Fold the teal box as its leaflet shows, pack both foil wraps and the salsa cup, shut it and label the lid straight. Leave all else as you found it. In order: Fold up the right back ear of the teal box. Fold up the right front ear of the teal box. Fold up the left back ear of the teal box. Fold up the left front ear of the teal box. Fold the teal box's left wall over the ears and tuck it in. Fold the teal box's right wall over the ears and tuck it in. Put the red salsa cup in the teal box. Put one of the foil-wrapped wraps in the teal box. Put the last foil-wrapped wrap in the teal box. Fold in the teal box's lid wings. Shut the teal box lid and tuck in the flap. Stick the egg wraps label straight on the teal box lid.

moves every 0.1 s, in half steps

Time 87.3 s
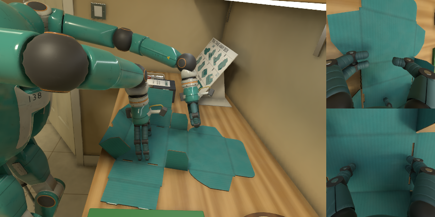C527 R494611402522598496492498400116t500433645i512566647m488566647e457530339 L537606423526587459485461409047t500532629i512469631m488469630e460547488

L500512500
hold
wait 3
L500504500
L499504499
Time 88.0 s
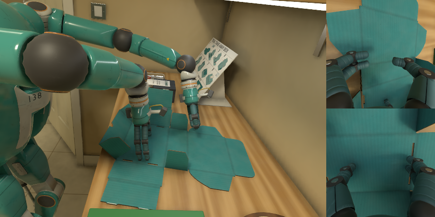C527 R494611402522597496492498400116t500433645i512566647m488566647e457530339 L537607423527587459485461409047t500532629i512469631m488469630e460548488

hold
hold
L500500500
L486496503
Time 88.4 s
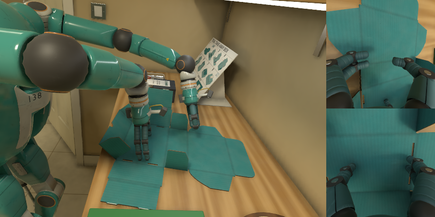C527 R494611402522598496492498400116t500433645i512566647m488566647e457530339 L537606423527587459485461409047t500532629i512469631m488469630e460548489

L472490507
L468482508
L466478504
L463478501
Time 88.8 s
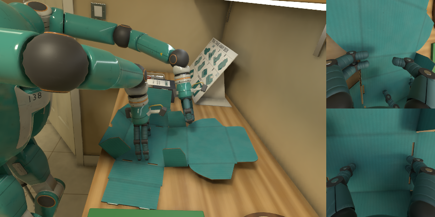C527 R493611403521598496493498400116t500433645i512566647m488566647e457530338 L530602424527587459484462409047t500532629i512469631m488469630e458545497

L462480503
L459482503e492478536
L456486503500498500500
L455494505500498497500m500499501
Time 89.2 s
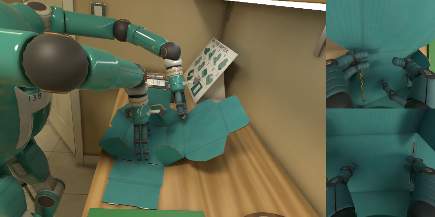C527 R493611403521598496493498400116t500433645i512566647m488566647e457530338 L522596425528587459484462409046t500532629i512469631m488470630e456541504

L453498503498498496500
L453504503498496496500
Rt500507503 L455510505497496494500
L455516505497496494500m500497502
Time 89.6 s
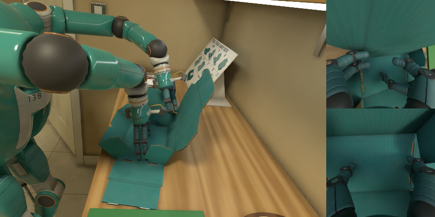C527 R493611402521598496493498400116t500433646i512566647m488566647e457530338 L513595426534585459483463409046t500532629i512469631m488471630e453539512

L456520506498498496500
L463518504497498497500m500496502
L472516504
L482520502m500496502
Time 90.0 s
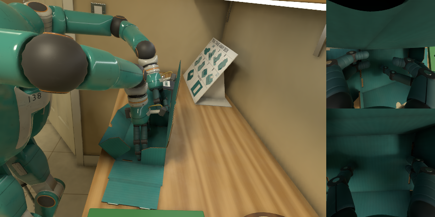C527 R493611402521598497493498400116t500433646i512566647m488566647e457530338 L505597427537583459483463409045t500532629i512469630m488471630e450539517

L492524500m500495502
Rt500508501 L496526499
Lm500493503
hold
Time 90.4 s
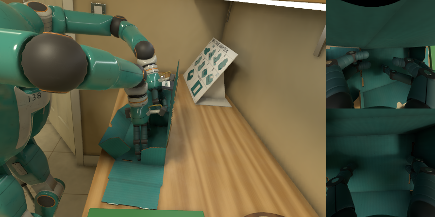C527 R493612402522598496493498400116t500433645i512566647m488566646e457530338 L505597427537584459482463409045t500532629i512469630m488472629e450540517

Lm500492504
R500516494t500509501i500497499m500495500 L499524499497500503500m500491504
R497496494t500514500i500489499m500487500 Lm500490505
R494470495t500513500
R494446497t500510500i500488500m500488500 Lm500489505
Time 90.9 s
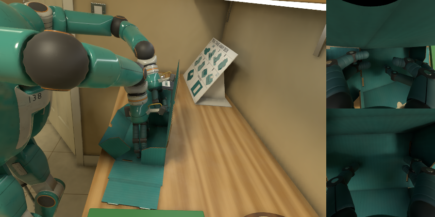C527 R492609402520598493493495400097t500443645i512557646m488556646e457528339 L505597427537584460482464408045t500532629i512469630m488472629e450539517

R496436502t500504500i500487500m500488500e494452503 Lm500489506
R496438502t500504500i500487497m500487496 Lm500488505
R494442500t500505500i500487493m500488492 Lm500489505
R492446500501500501500t500507500i500487486m500487486 Lm500489505
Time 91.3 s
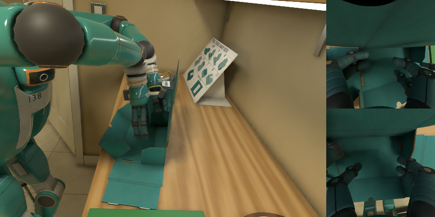C527 R490595402521597492493493400076t500448645i512542644m488541643e456519338 L505597427537584460482464408046t500532629i512469630m488471630e450539517

R487454496506500503500t500508498i500489487m500490488 Lm500488505
R474470493512500505500t500509494i500496493m500496493
R461488489517500505500t500509491i500497496m500497496 Lm500488505
R454498488521498506500t500511487
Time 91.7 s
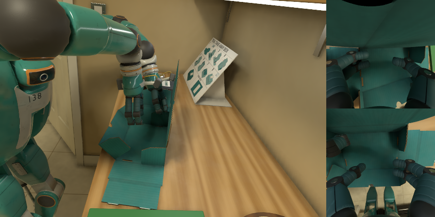C527 R486588401519598498493499400058t500458642i512532632m488532632e453516330 L505597427537584460482464408046t500532629i512469630m488470630e450539517

R451502488523498508500t500512493i500497499m500497499 Lm500488505
R451502488526498507500t500513499i500492497m500492497
R453502486526498507500t500498502i500500499m500501500 Lm500487505
R453502486523498508500t500498496i500502500m500502500
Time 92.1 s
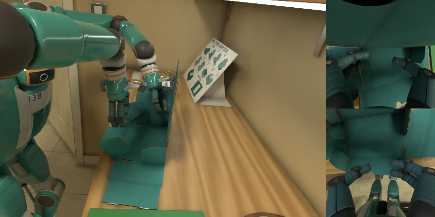C527 R473587398514597518494519402038t500471635i512527629m488527629e447518316 L505597427537584460482464408046t500532629i512469630m488470631e450539517

R451502488523498508500t500496495
R453504486524498506500
R457504488523498508500e460510446
R470508491516498506500
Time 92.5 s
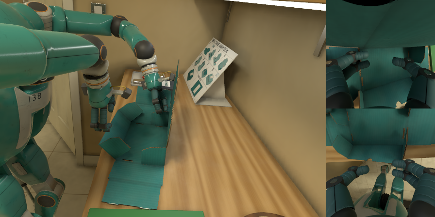C527 R463588395509593535494536407046t500468630i512531630m488531630e438521303 L505597427537584460482464408046t500532629i512469630m488470631e450539517

R487512496
R497516500
R501516501501500501500
R501516501 Lm500487504
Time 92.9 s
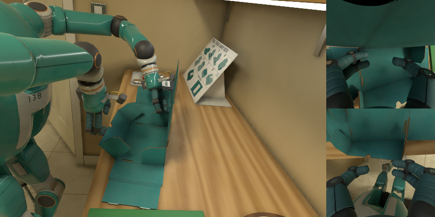C527 R460590395508592538494539408046t500468630i512531630m488531630e437523301 L505597427537584460482464408046t500532629i512469630m488469631e450539517

R503516500
R503516500
R503516500
hold
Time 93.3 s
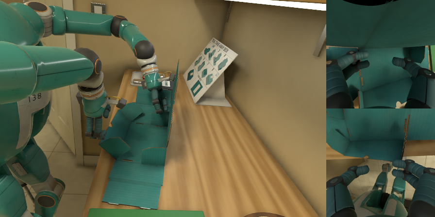C527 R460593395508592539494539408046t500468630i512531630m488531630e437525301 L505597427537584460482464408047t500532629i512469630m488469631e450539517

Lm500488503
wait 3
Lm500489504
R504504501
hold
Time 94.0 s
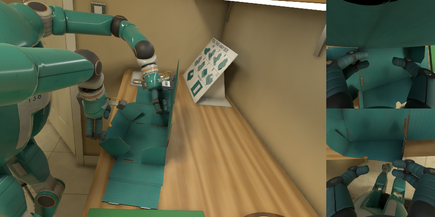C527 R461594395508592539494539408046t500468630i512531630m488531630e437525301 L505597427537584460482464408047t500532629i512469630m488468631e450539517

Lm500490504
R503502500
hold
R504502498
R515508498500498503500
R530512497
R537508496500498508500 Lm500491504
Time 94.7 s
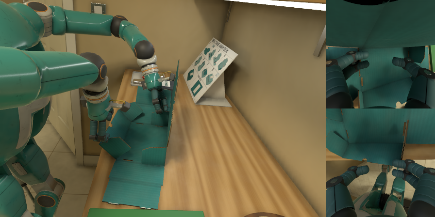C527 R464595394506592539494539408046t500468630i512530630m488531630e438526302 L505597427537584460482464408047t500532629i512469630m488468631e450539517

R542500495499498513500
R544504497502496515500
R544508497502496515500i500503502
R541514497502496515500i500504503
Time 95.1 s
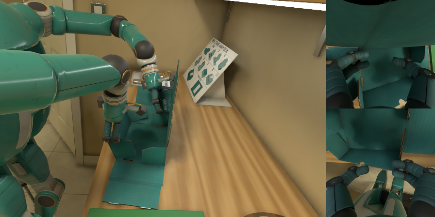C527 R472594394496592539493539408045t500468630i512528629m488531630e441528305 L505597427537584460482464408047t500532629i512469630m488469631e450539517

R540518498502498515500i500505503
R532522497501498514500i500506504
R524522498502498510500i500507504
R513518498502498507500
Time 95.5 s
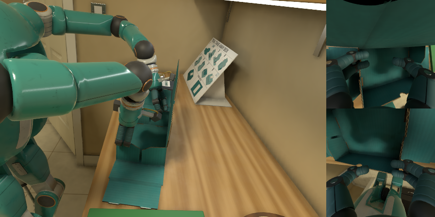C527 R479596393487591539491538408045t500467630i512528629m488530630e444531310 L505597427537584460482464408046t500532629i512469630m488469631e450539517

R503516500i500508504m500501501
hold
Ri500509505m500501502
R503514500i500510505
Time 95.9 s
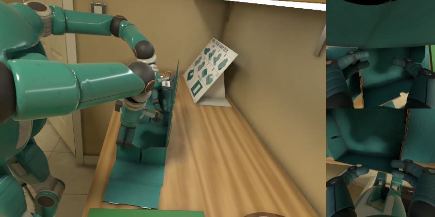C527 R479596393486591539491538408045t500467630i512528630m488530630e445532310 L505597427537584460482464408047t500532629i512469630m488469631e450539517

R503506500 Lm500491504
R504500498503500500500i500511505m500501502
R511502497502502489500i500510504m500501501 Lm500491505
R518504498502506477500m500500499e488486486
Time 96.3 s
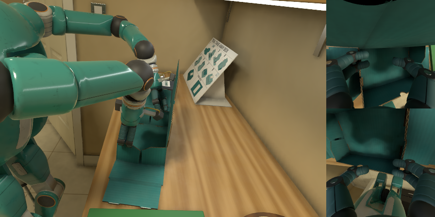C527 R480595393492592539492538408048t500467630i512533633m488532632e444531309 L505597427537584460482465408046t500532629i512469630m488469631e450539517

R523506499500506473500i500507501
R525506499499504472500
R528506499499504472500i500503500
R528504499499506475500i500496498 Lm500491504
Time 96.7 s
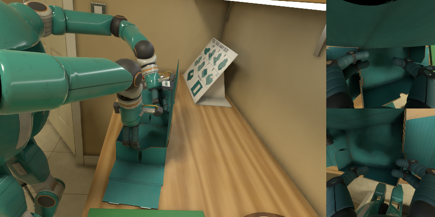C527 R486596393513592538496538408050t500468630i512539634m488530630e443528307 L505597427537584460482464408046t500532629i512469630m488469631e450539517

R527508498i500493497
R525514499501500501500
R525516499503498508500m500502502
R523516499502498510500
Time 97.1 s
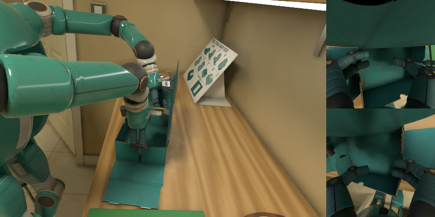C527 R491597392513592538496539408046t500467630i512532631m488530630e444529309 L505597427537584460482464408046t500532629i512469630m488469631e450539517

R513518501500498508500i500499500
R504518501500498508500
R501516501m500502501
R500516503
